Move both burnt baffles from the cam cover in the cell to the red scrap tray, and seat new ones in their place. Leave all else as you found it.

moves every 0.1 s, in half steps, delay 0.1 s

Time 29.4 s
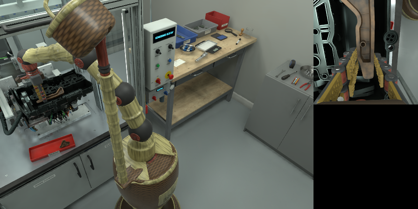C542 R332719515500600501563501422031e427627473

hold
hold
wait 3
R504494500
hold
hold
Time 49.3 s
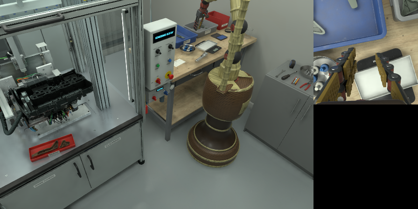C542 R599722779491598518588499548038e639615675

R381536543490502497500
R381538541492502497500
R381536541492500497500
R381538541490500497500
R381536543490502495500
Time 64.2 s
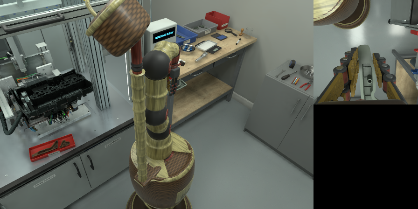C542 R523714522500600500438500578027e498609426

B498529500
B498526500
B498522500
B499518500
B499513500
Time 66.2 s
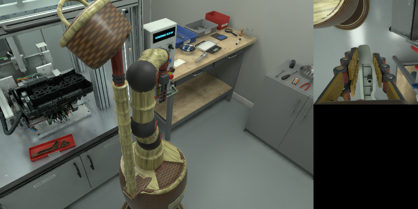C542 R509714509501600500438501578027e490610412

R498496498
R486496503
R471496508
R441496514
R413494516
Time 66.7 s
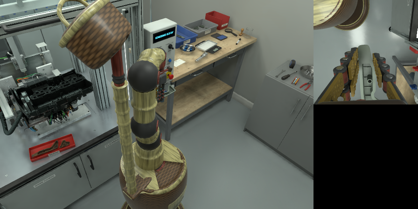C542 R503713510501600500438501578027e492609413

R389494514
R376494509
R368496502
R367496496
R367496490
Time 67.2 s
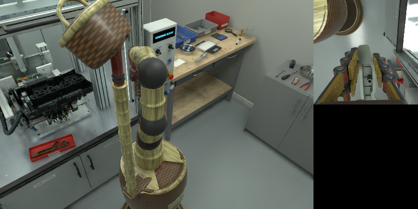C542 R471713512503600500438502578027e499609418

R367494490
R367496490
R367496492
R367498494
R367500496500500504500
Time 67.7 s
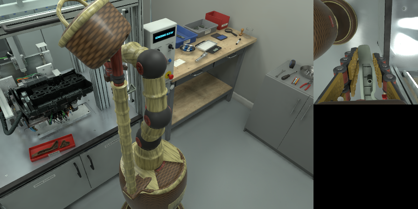C542 R437712509502600500438501578027e496607432

R366502500
R366504504
R368506506
R368506506
R368504506
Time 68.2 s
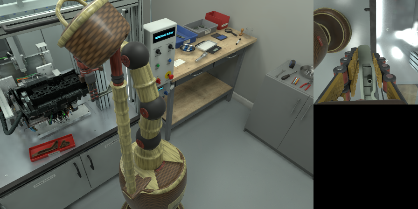C542 R403714510502600500438501578027e478609447

R368504508
R368506508
R368506508
R368506508
R368504508
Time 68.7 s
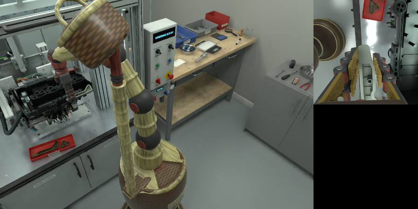C542 R369716511502600500438501578027e454617459

R368504508
R370506507
R380506509
R394504508
R424502506
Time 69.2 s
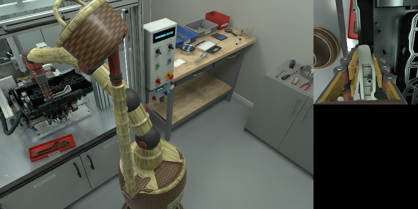C542 R337718513502600500438501578027e429632466

R452500503
R480496503
R496494502
hold
hold
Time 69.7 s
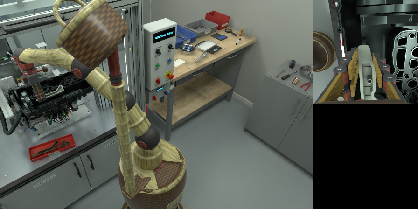C542 R330718513500600500438500578027e424636468

hold
R502502500
R502504500
R502512498
R502516498500502502500
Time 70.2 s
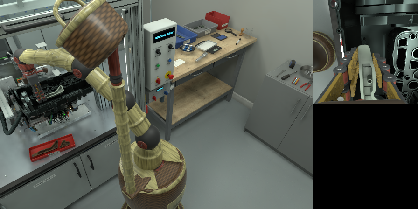C542 R329720513501600500438500578027e424637468

R502522498
R504522498
R504522500
R504520500
R502512500
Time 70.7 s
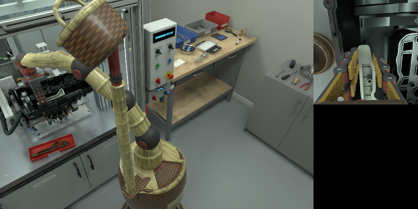C542 R329726513500600500438500579027e423638468

R504508500
hold
hold
hold
hold
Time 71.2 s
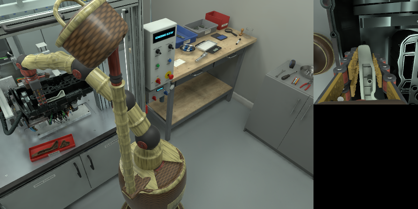C542 R329727513500600500438500579027e423638468

hold
R502500500
R504502500500498500500
R504506498
R504506498
R504506498
R504506500
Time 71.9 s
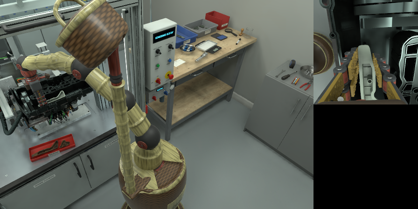C542 R329729512500600500438500578027e423638468

R504508500
R504508500
R504508500
R504506500
R504506500
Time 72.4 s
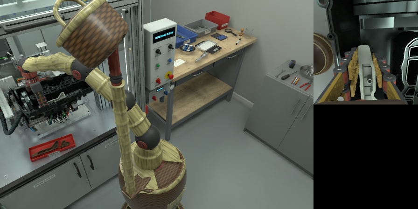C542 R329732512500600500438500578027e423639468

R504504500
R502502500
R502500500500500500500
R504496500
hold
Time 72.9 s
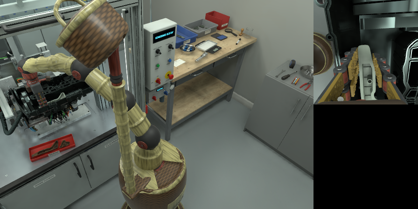C542 R329733512500600500438500578027e422639468

hold
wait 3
R502496500500500500510
R502496500500500500508
hold
hold
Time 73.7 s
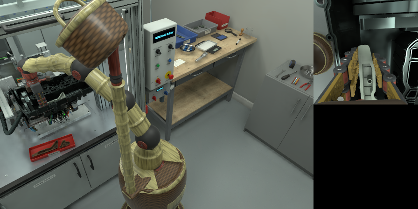C542 R329733512500600500438500578030e422639468

hold
hold
hold
R504492502
R504486502
R504468500
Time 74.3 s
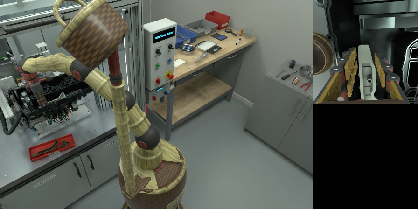C542 R329732512500600500438500578035e422639468

R504452500
R512438501500504500500
R528434502500508500540
R557440506500518502540
R587452508498528502540
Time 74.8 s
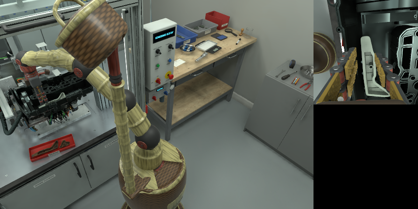C542 R334719513500600501443499582035e429633466

R615466512498538502540
R629476515498544502540
R637484514498548502540
R639484514498548502537
R639484514500548500500
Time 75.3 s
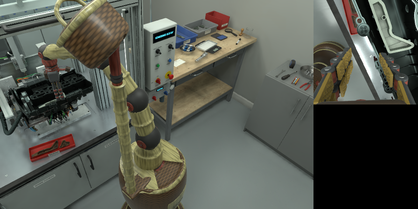C542 R366713516496600500477499597062e454618461

R639484514500548500500
R638484516500546500500
R640484516500546502500
R640484516500548502500
R639482514500548500500
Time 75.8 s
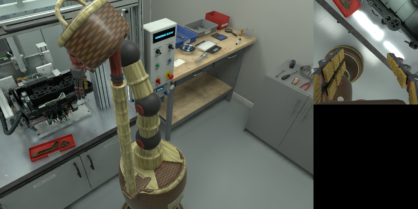C542 R401710520493600502519500598082e478610450

R638482516500548500500
R638482516500546500500
R640482516502548500500
R639480514502548500500
R639480514502548500500
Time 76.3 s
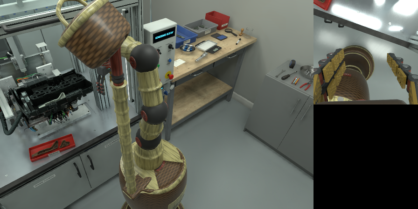C542 R432707523492600505554500584082e491608438

R640480516502546498500
R640482516502548498500
R638482516502548498500
R640480516502548498500
R640480516504546498500
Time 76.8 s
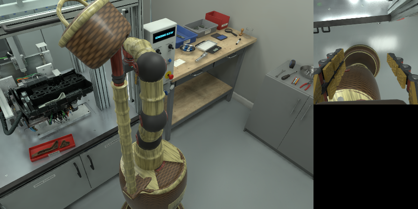C542 R470702527493599509586501552082e496608422

R640480516504546498500
R640478516506544498500
R638474522512530499500
R634468528520514503500
R629462535531496506500
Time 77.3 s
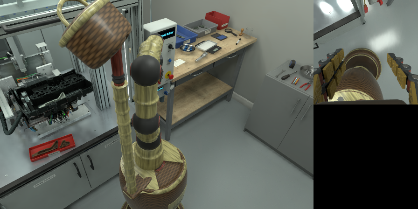C542 R504697533493598520597502524082e491608419

R623456539539480507500
R615454540541470509500
R607454538539468511500
R587462532533474510500
R562474524523482506500
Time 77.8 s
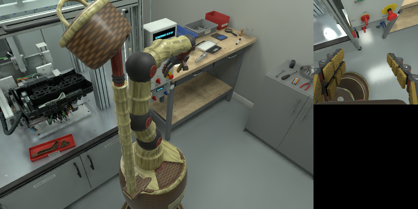C542 R531687541476586545589501545082e489608427

R533484514514490503500
R512490505506496500500
hold
hold
hold
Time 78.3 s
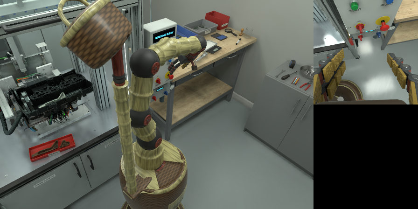C542 R535685543473583549587500549082e490608430

hold
hold
R500498496
R498498494
hold
hold
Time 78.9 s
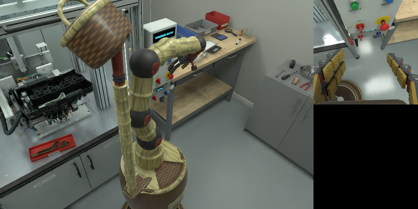C542 R535686543473583549587500549082e490608429

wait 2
B500499500
B500496500
B500492500
B501488500
B501484500
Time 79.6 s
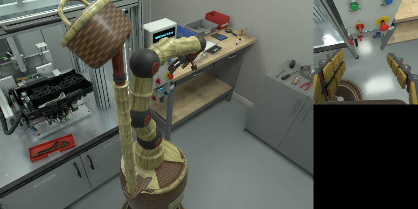C542 R536685544473583549587499549082e491608431

B501480499
B501477499
B501473499
B501469500
B501465500
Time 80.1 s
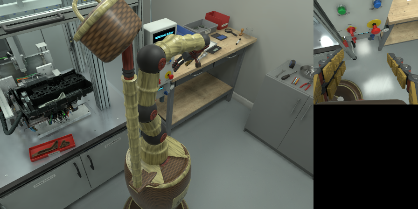C542 R544685553473583549587499549082e500608441

B501462499
B502459499
B502456499
B502452499
B502449499
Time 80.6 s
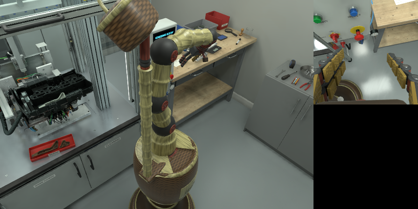C542 R557685569473583549587499548082e513608458

B502446499
B502444499
B502441498
B502439498
B503437499
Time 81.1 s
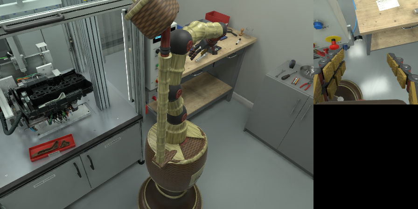C542 R576685590474583549588499548082e532608480

B503435499
B503433499
B502431498
B503430498
B503429498
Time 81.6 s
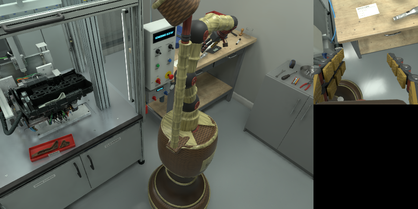C542 R598685616474583549588499548082e554608506

B503428499
B503427499
B503426499
B503426498
B502426498
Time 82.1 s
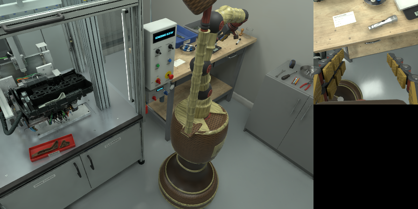C542 R623685644474583549588499547082e578608534

B502426498
B503427499
B503427499
B503428499
B503429498
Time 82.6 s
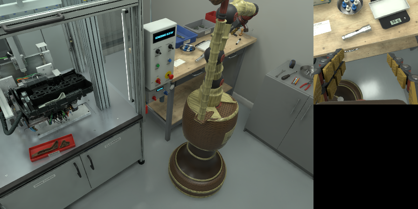C542 R648685672474583550588500547082e603608562

B503430498
B503431498
B503432499
B502434499
B502436499
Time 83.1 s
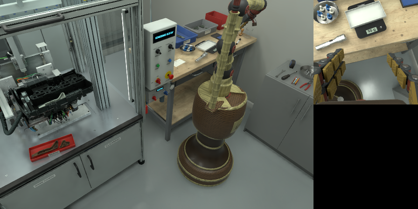C542 R672686698475583550589500546082e626608588

B502439499
B502441499
B502444499
B502446498
B502449498
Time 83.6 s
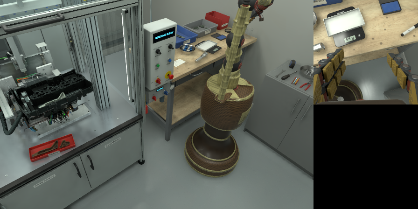C542 R692686720475583550589500546082e645608610

B502451499
B502455500
B502458499
B502461499
B502465499
